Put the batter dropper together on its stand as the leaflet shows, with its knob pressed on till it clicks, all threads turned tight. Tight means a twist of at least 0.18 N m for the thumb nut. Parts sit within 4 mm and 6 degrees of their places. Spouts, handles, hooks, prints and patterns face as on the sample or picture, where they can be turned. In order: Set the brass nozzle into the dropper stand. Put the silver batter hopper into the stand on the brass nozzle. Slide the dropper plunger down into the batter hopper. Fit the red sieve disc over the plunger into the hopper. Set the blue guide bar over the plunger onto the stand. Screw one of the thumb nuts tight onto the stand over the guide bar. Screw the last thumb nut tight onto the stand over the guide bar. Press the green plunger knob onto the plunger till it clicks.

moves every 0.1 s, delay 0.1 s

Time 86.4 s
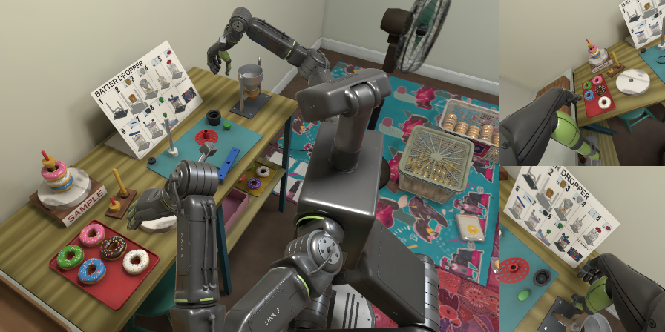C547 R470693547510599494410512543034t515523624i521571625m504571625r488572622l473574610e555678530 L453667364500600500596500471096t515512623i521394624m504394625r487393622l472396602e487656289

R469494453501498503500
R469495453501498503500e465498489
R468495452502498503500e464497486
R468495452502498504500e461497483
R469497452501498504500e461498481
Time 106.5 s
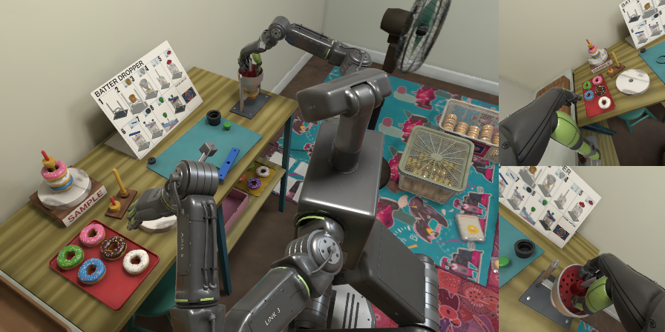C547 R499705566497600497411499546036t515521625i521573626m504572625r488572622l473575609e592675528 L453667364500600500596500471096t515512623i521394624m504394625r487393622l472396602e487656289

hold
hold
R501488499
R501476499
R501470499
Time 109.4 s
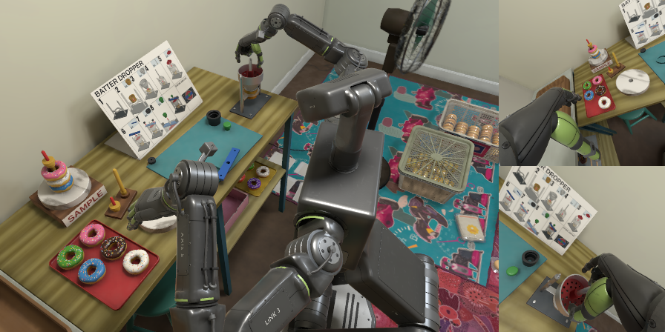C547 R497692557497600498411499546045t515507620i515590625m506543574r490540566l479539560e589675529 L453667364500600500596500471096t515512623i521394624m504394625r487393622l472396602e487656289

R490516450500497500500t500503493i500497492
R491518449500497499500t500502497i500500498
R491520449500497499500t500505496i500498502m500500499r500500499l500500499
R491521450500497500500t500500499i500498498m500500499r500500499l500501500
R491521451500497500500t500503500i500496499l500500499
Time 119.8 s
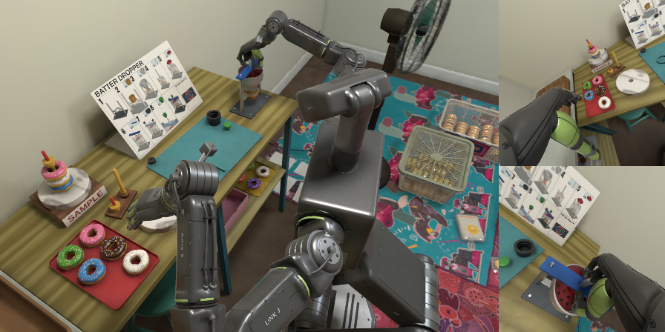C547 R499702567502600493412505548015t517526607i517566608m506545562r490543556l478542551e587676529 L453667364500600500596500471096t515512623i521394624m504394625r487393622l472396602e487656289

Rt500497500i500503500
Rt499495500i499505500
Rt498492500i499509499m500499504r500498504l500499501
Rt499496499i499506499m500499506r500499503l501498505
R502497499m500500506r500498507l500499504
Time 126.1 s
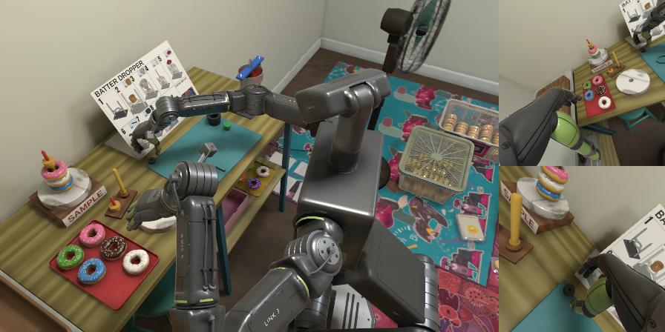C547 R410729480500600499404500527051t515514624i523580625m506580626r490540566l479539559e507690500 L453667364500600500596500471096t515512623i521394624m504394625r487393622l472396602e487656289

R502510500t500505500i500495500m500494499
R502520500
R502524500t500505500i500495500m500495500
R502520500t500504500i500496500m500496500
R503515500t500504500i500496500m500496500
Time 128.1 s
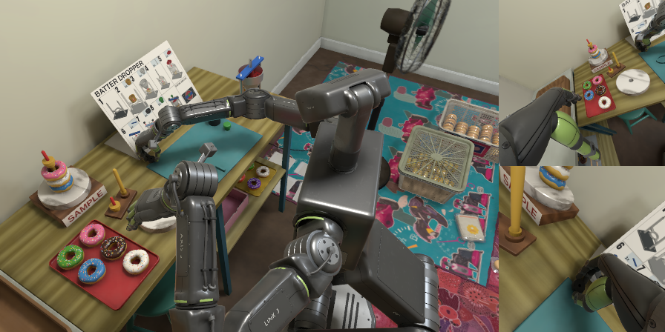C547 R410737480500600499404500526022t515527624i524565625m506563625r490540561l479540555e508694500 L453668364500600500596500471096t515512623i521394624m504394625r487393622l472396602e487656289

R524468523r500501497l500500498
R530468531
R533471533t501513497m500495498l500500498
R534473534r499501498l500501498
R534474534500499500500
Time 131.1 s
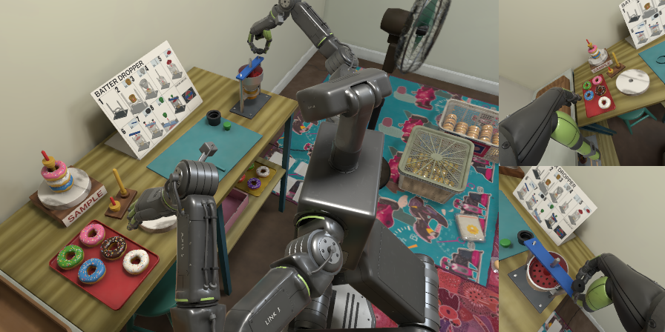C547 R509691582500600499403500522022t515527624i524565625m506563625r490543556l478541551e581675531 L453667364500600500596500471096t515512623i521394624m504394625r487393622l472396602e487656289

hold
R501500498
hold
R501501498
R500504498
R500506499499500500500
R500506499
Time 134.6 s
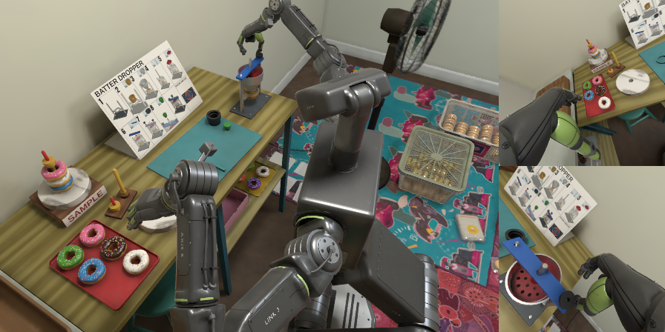C547 R501696587500600499403500522041t510521623i523578625m506578625r490541565l478540559e572676532 L453667364500600500596500471096t515512623i521394624m504394625r487393622l472396602e487656289

R499499480t505494501l500499501
R490500483t506498501
R483500491t507501501
R480500500t506506501
R484500510t502509500
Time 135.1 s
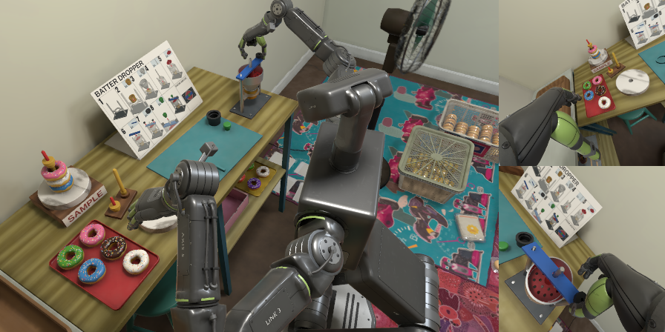C547 R501696579500600499403500522057t515506624i523578625m506578625r490540566l479539560e577677531 L453667364500600500596500471096t515512623i521394624m504394625r487393622l472396602e487656289

R491500516t497511500
R503501518t493508499
R514501515t492503499
R521501507t493498500
R524500499t494493501
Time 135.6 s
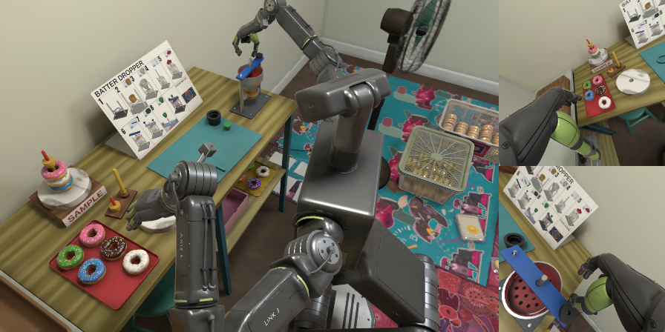C547 R496696586500600499403500522039t518524623i523578625m506578625r490540566l479539560e568676532 L453668364500600500596500471096t515512623i521394624m504394625r487393622l472396602e487656289

R520500489t498488501
R512500482t502488501
R500500480t506491501
R490500483t508496501
R483500491t507500501
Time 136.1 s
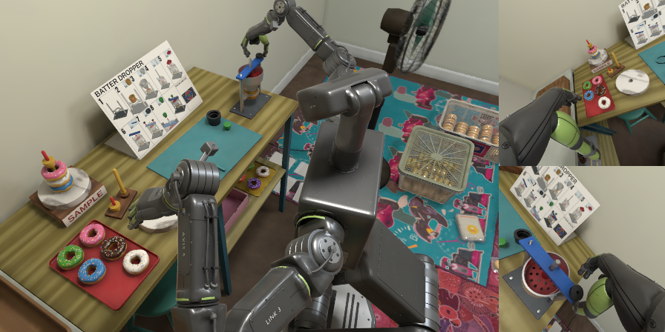C547 R504696582500600499403500522052t510511624i523578625m506578625r490540566l479539560e579677531 L454667364500600500596500471096t515512623i521394624m504394625r487393622l472396602e487656289

R480500500t505504500
R484500510t502508500
R492500517t498510500
R504500518t494509500
R514501515t492504500
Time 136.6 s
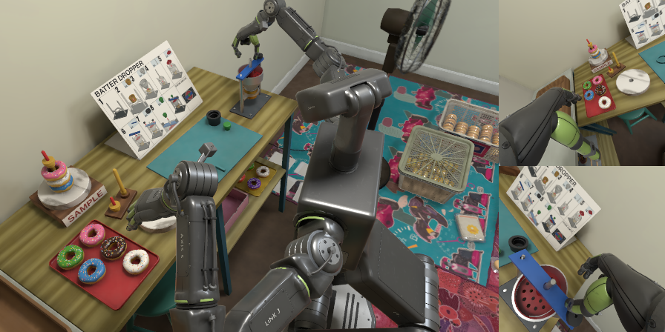C547 R495696583500600498403500522049t523514625i523578625m506578625r490540566l479539560e569677532 L453668364500600500596500471096t515512623i521394624m504394625r487393622l472396602e487656289

R522501507t492499500
R524501499t493494500
R521501490t497489501
R514500483t501487501
R506500485t506490501
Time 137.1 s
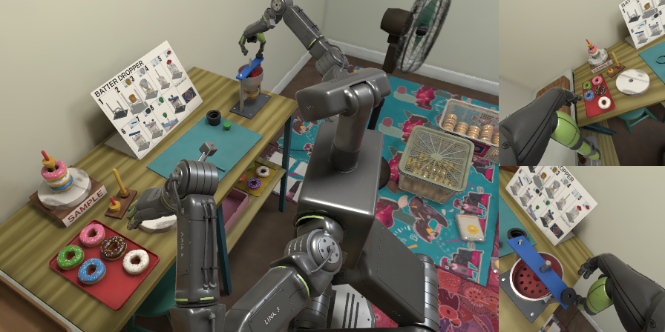C547 R503696586500600499403500522042t508521623i523578625m506578625r490540566l479539560e574677531 L453667364500600500596500471096t515512623i521394624m504394625r487393622l472396602e487656289

R501500493t507495500
Rt506498500
Rt503502500
Rt502504500
Rt501505500
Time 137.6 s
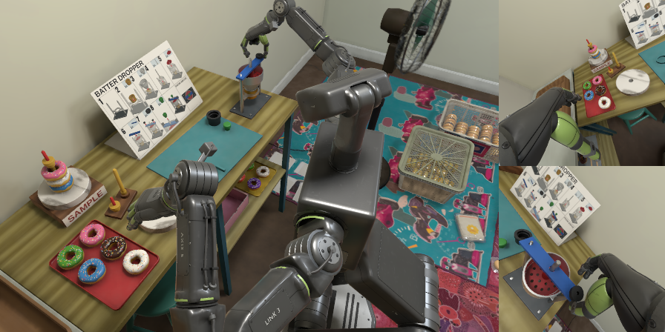C547 R504696582500600499403500522053t515510624i523578625m506578625r490540566l479539560e578677531 L453667364500600500596500471096t515512623i521394624m504394625r487393622l472396602e487656289

R501499497t501505500
Rt501505500
Rt501505500
Rt501506500
hold
Rt501506500
R497500495t501507500
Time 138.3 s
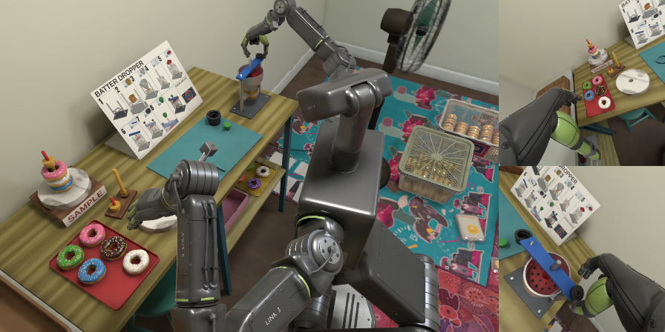C547 R504696582500600499403500522050t515513624i523578625m506578625r490540566l479539560e579677531 L453667364500600500596500471096t515512623i521394624m504394625r487393622l472396602e487656289

R492500489
R485500489t501508500
R480500495e478499502 Le497499503
R481499505t499510499
R488499514t497508499
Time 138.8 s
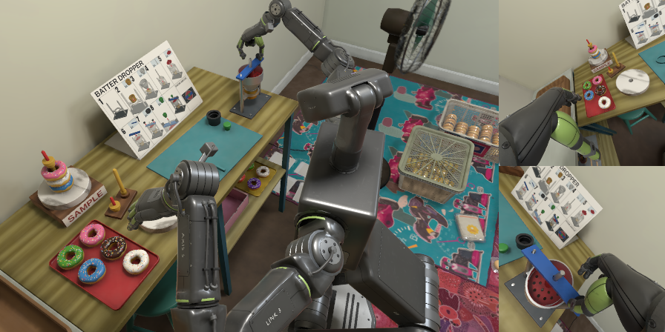C547 R499696579500600498403500522048t518515625i523578625m506578625r490540566l479539560e576677531 L453667364500600500596500471096t515512623i521394624m504394625r487393622l472396602e487656289

R499501517t496503499
R509500514t498497500
R516499508t499494500
R520500501t500492500
R521501493t500489501
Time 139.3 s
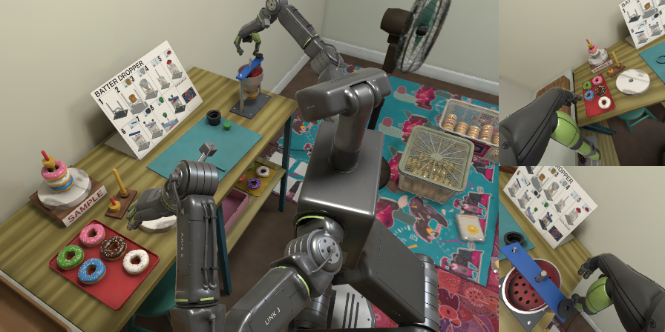C547 R498695586499600499402500522039t515524623i523578625m506578625r490540566l479539560e569676532 L453667364500600500596500471096t515512623i521394624m504394625r487393622l472396602e488656289

R518501485t502484502
R508500479t506481502
R496500477t511481502
R486500481t515486502
R480500493t510497501
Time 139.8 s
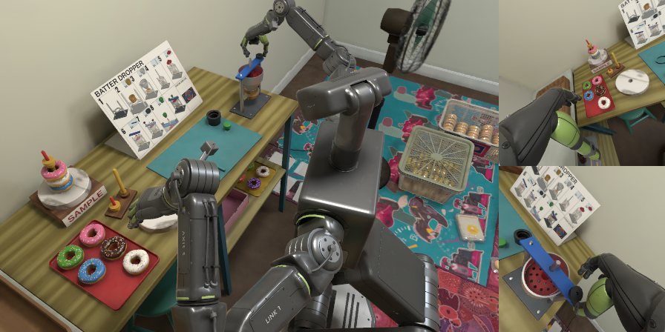C547 R503696581500600499402500522054t511508624i523578625m506578625r490540566l479539560e579677531 L454667364500600500596500470096t515512623i521394624m504394625r487393622l472396602e487656289

R482501505t501506500
R489501513t497510500
R499500516t493512499
R508500517t491512499
R516500514t487514500
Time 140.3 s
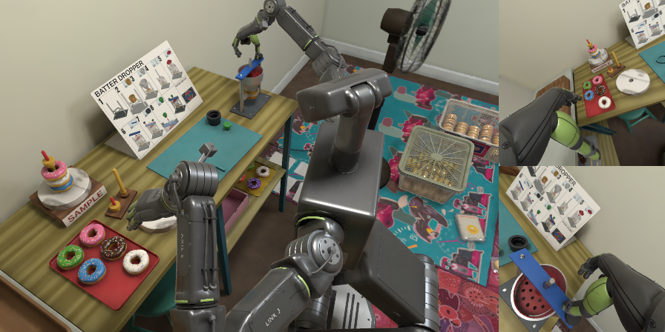C547 R496696583500600498403501523057t529506624i523578625m506578625r490540566l479539560e569677532 L453667363500600500596500471096t515512623i521394624m504394625r487393622l472396602e487656289

R522500508t482513500
R523501501t477511500
R520501494t474505500
R512501489t473498501
R502502489t474491501
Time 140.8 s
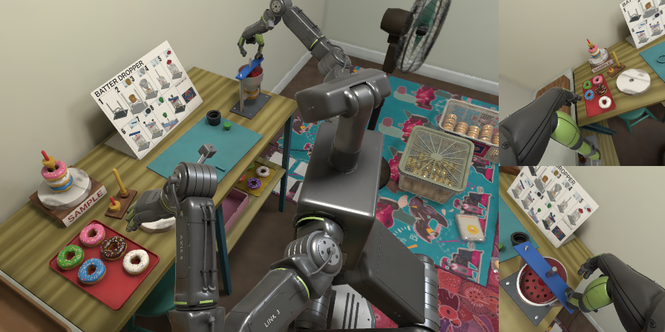C547 R501695582499600498403500523035t531528622i523578625m506578625r490540566l479539560e576677531 L453668363500600500596500471096t515512623i521394624m504394625r487393622l472396602e488656289

R499497492t472488500
R501490497t475486499
R508485502t478485498
R519487506t480485497
R521496505t500492500
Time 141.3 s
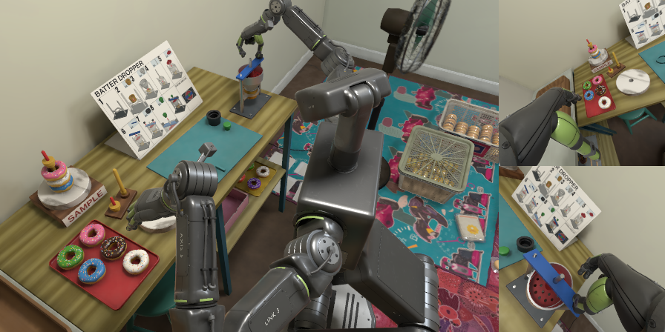C547 R501692578500600499403500523043t504520623i523578625m506578625r490540566l479539560e578677531 L453668364500600500596500471096t515512623i521394624m504394625r487393622l472396602e487656289

R516505503t515500502
R509510500t517503502
R505512499t511503501
R502510498t505502501
hold
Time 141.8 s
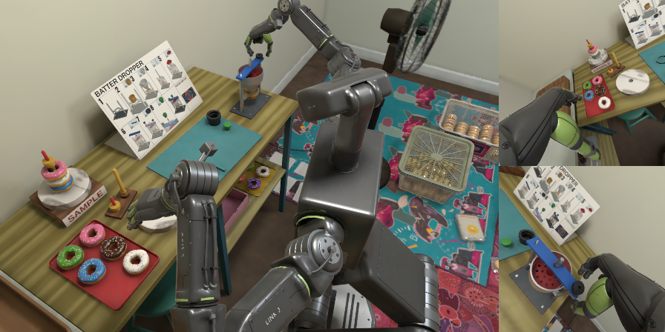C547 R508694580500600499403500522049t513514624i523578625m506578625r490540566l479539560e583676530 L453667364500600500596500471096t515512623i521394624m504394625r487393622l472396602e487656289

hold
hold
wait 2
R500500499
hold
hold
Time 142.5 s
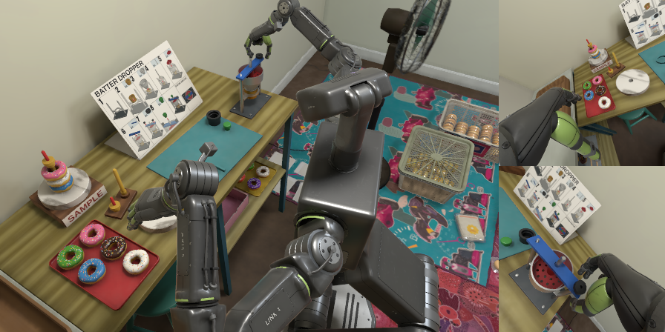C547 R507696580500600499403500522048t515515624i523578625m506578625r490540566l479539560e583676530 L453667364500600500596500471096t515512623i521394624m504394625r487393622l472396602e487656289

hold
Rt500505500i500495500m501496500
hold
Rt500505500i500496500m500496500
Rt500504500i500496500m500496500
Rt500504500i500496500m500496500
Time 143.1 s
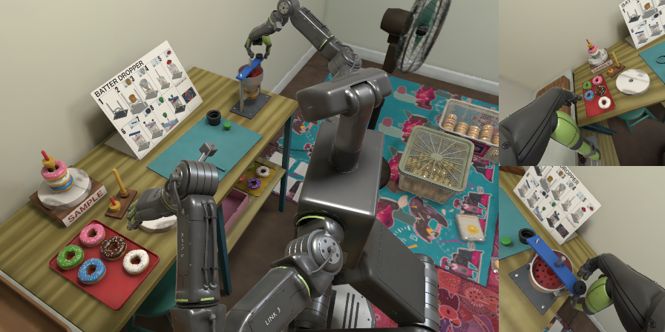C547 R507696580500600499403500522038t515520625i523573625m506574625r490540566l479539560e583676530 L453667364500600500596500471096t515512623i521394624m504394625r487393622l472396602e487656289

Rt500504500i500496500m500496500
Rt500505500i500496500m500496500
Rt500505500i500496501m500496501
Rt500505499i500496500m500496500
Rt500499500i500495500m500495500
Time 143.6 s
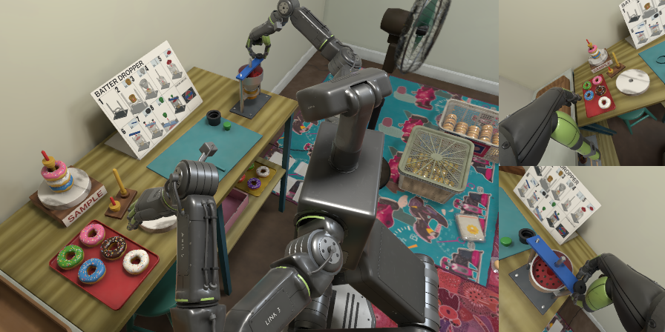C547 R508696580500600499403500522026t515526625i523566626m506567626r490540566l479539560e583676530 L453667364500600500596500471096t515512623i521394624m504394625r487393622l472396602e487656289

Ri500494500m500499500
Ri500495500
Rt500502499i500499499m500498499
Rt501515497i499495498m500493498r500500499l500501499
Rt502525492i498489496m499488495r500500497l501500497
Rt502530489i498485494m499485493l501500497
R501500499500504500500r500500497l501501497
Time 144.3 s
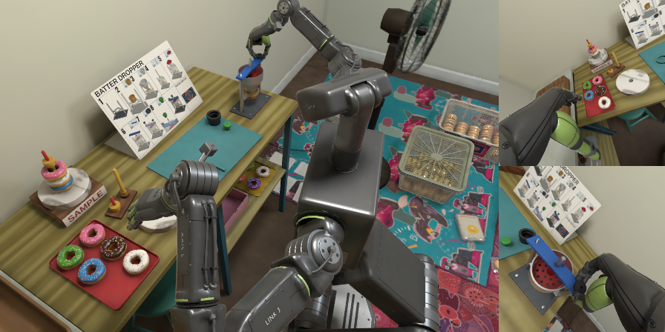C547 R507696580500600499403500522020t516528624i524561625m506565625r490540564l479539558e583676530 L453667364500600500596500471096t515512623i521394624m504394625r487393622l472396602e487656289

R502500500500510500500t502529489i497485495m499484493r500500497l501500497
R502500500501515500500t502530488i497486495r500500497l500500498
R502500500501516500500t504534486i497484494m499482492r500500497l500500498
R502500501500517500500t506538483i497483493m500480491r500501497l500500498
R502500501500517501500t508539481i496483492m500478489l500501498
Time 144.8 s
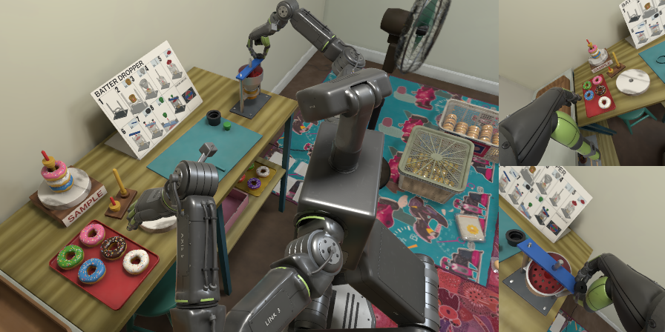C547 R507696580500600499408500539018t513528624i524559625m505565625r490540560l479539554e587676530 L453667364500600500596500471096t515512623i521394624m504394625r487393622l472396602e487656289

R503500501501515500500i496484493m499478490l500501498
R503500501501511500500r499501499
R503500502500508500500t511539481m496477489l500501499
R503500502500507500500
R503500502500506500500t512539482r500501499l500501499
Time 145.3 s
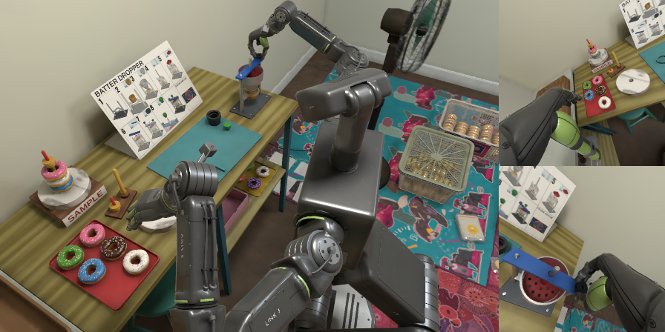C547 R507696580499600499419500559018t510529624i523558625m506566626r490541557l478541552e589675529 L453667364500600500596500471096t515512623i521394624m504394625r487393622l472396602e487656289

R504500502500506500500
R504500502500507500500
R504500502501507500500
R504500502501507499500
R502500499500499500500
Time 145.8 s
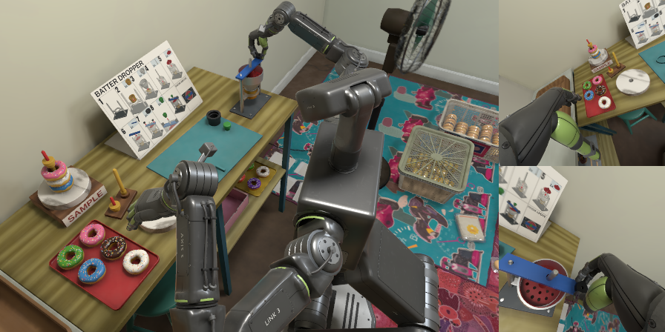C547 R507696580499600499425500566018t513529624i522559625m502565625r490542556l478542551e589675529 L453667364500600500596500471096t515512623i521394624m504394625r487393622l472396602e487656289

hold
hold
hold
hold
R502500499500504500500t506534485i499485493m503480490r500501500
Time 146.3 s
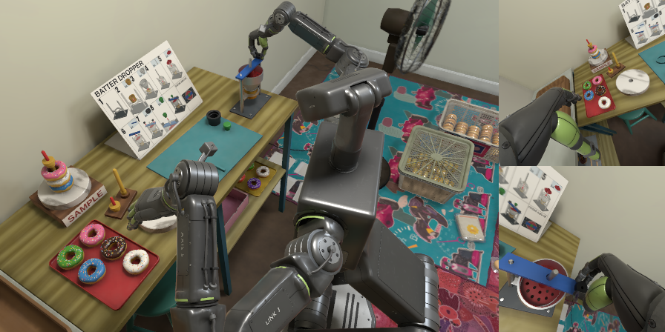C547 R507696580499600499424500565017t514529624i522559625m502564625r490542556l478542551e589675529 L453667364500600500596500471096t515512623i521394624m504394625r487393622l472396602e487656289

R502500499500507500500t502515496i500493498m502492497
R502500499500506500500t500499500i499501500m500501500r500499500
Rt500497500i499503500m499502500r500499500
Rt501496500i499504500m499504500
Rt501488500i500514500m500512500r500500503l500499503
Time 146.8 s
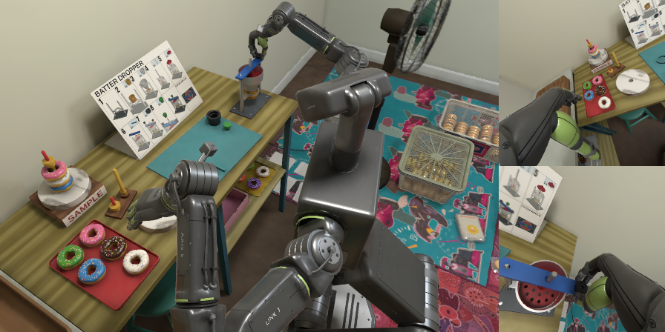C547 R507696580499600499428500570022t513527624i523561625m502567626r490542556l478542551e589675529 L453667364500600500596500471096t515512623i521394624m504394625r487393622l472396602e487656289

Rt501491500i500516500m502512500r500499504
Rt501495500i501511500m503504500l501498506
Ri501503500m503499499r500499506l500499503
R501495498t500496500i501503500m502502499l500500503
R501484498r500500504l500500502
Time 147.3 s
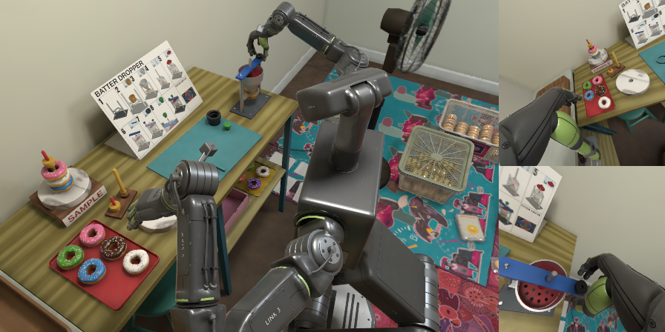C547 R507696580499600499429500570044t515517624i523577625m505577625r490540561l478540556e589675529 L453667364500600500596500471096t515512623i521394624m504394625r487393622l472396602e487656289

R498475491m501503500
R491473475500499500500r500500501l501500502
R485478460500497500500
R482489451500496500500
R481498448500496500500l500499501
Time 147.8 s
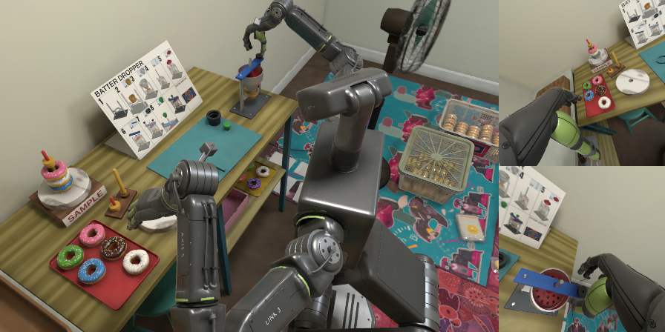C547 R503685571499600499427500569051t515514624i524580625m506580625r490540566l479540559e584676530 L453667364500600500596500471096t515512623i521394624m504394625r487393622l472396602e487656289

R481504447500496500500
R481507448499497500500
R481510448499497500500
R481512448499496500500
R481512449500496500500e473506503
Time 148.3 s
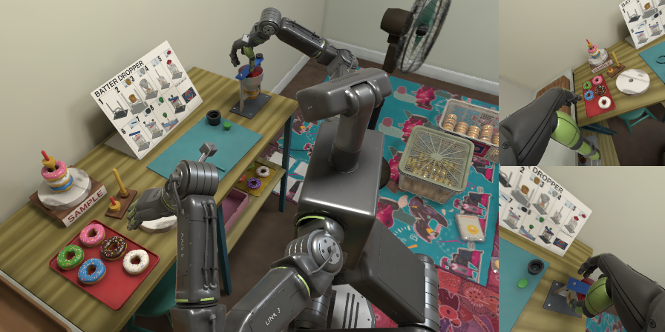C547 R492687544499600499423500564051t515514624i524580625m506580625r490540566l479539560e580677531 L453667364500600500596500471096t515512623i521394624m504394625r487393622l472396602e487656289

R481513449500496500500e467506501
R481514449500496500500e464506500
R481516449499497499500e461508499
R482516450499497500500
R482517450500496500500
